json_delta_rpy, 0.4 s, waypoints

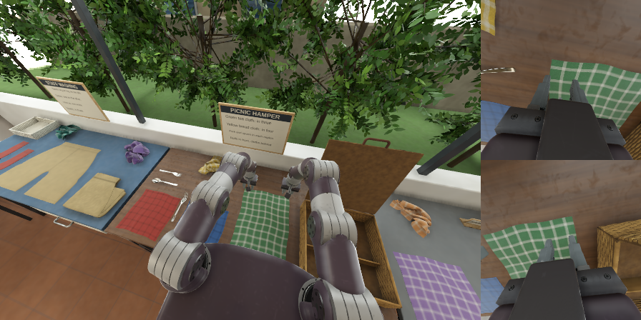R 572 -120 115, 12 1 -99, -1 -100 -1, 32. L 571 115 77, 6 0 -100, 0 -100 0, 41. Base. Head 15 48. Camera 21 20 958, 64 17 -75, 26 -97 0

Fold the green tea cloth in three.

{"right": {"position": {"x": 21.6, "y": -1.6, "z": -70.4}, "rotation": {"roll": -0.2, "pitch": 2.8, "yaw": 0.1}, "grip": 0.40}, "left": {"position": {"x": 19.0, "y": 0.1, "z": -26.2}, "rotation": {"roll": -0.1, "pitch": -0.9, "yaw": 0.0}, "grip": 0.40}}
